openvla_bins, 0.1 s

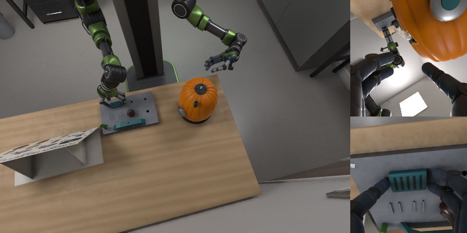R -319 -68 1008, 3 45 89, 97 -22 8, 58, tips 0 -37 146, 12 42 146, -12 36 146. L 179 -242 949, -84 54 -9, 41 52 -75, 40, tips 0 28 144, 12 -29 146, -12 -29 146. Base. Camera 959, 1 -36 -93

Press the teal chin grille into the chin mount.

128 128 128 128 128 128 104 128 129 128 128 128 128 128 127 128 127 131 121 132 141 128 97 128 128 128 128 128 128 128 128 128 128 128 128
